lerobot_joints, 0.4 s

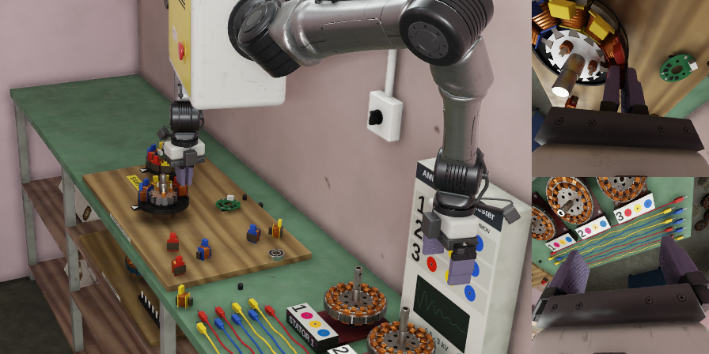R joints -43 121 -12 126 72 -30 56, 301 -446 1134, 0 0 -100, 0 -100 0, 94. L joints -13 78 -84 113 -10 -35 20, -9 430 915, -1 -1 -100, 97 24 -1, 7. Torso joints 620. Base. Camera -350 -1648 1893, 24 88 -42, 97 -24 4
{"right_j1.pos": -42.9, "right_j2.pos": 120.9, "right_j3.pos": -11.6, "right_j4.pos": 125.8, "right_j5.pos": 71.7, "right_j6.pos": -30.2, "right_j7.pos": 55.9, "right_grip.pos": 100, "left_j1.pos": -12.5, "left_j2.pos": 77.8, "left_j3.pos": -83.6, "left_j4.pos": 113.2, "left_j5.pos": -9.6, "left_j6.pos": -35.2, "left_j7.pos": 20.2, "left_grip.pos": 8, "t1.pos": 619.7, "forward.pos": 0.0, "left.pos": 0.0, "turn_left.pos": 0.0}

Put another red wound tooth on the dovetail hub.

{"right_j1.pos": -42.7, "right_j2.pos": 120.9, "right_j3.pos": -11.8, "right_j4.pos": 125.8, "right_j5.pos": 71.8, "right_j6.pos": -30.2, "right_j7.pos": 55.8, "right_grip.pos": 100, "left_j1.pos": -12.5, "left_j2.pos": 76.2, "left_j3.pos": -83.4, "left_j4.pos": 111.1, "left_j5.pos": -9.7, "left_j6.pos": -34.7, "left_j7.pos": 20.1, "left_grip.pos": 0, "t1.pos": 619.4, "forward.pos": 0.0, "left.pos": 0.0, "turn_left.pos": 0.0}
